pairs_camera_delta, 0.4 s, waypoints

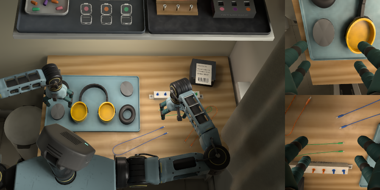R 135 80 1610, -6 48 87, -99 5 -10, 76, tips 19 -45 131, 19 47 132, -19 47 132, -19 -46 132. L -364 27 1612, -6 48 88, 100 5 4, 76, tips 19 46 131, 19 -46 131, -19 -46 131, -19 46 131. Base. Camera 2345, 6 -47 -88

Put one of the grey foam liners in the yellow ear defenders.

R: position x=-66 y=-38 z=+47 rotation rx=+0.8 ry=-1.2 rz=-1.4 grip=-2 thumb thumb_x=+0 thumb_y=+0 thumb_z=-1 index index_x=+0 index_y=-1 index_z=-1 middle middle_x=+0 middle_y=-1 middle_z=-1 ring ring_x=+0 ring_y=+1 ring_z=-1 | L: position x=-29 y=+31 z=+70 rotation rx=+0.1 ry=+1.4 rz=+2.3 grip=-2 thumb thumb_x=+0 thumb_y=-2 thumb_z=+0 index index_x=+0 index_y=+1 index_z=-1 middle middle_x=+0 middle_y=+1 middle_z=-1 ring ring_x=+0 ring_y=-1 ring_z=-1 | base forward=+0 left=+0 turn_left=+0.0
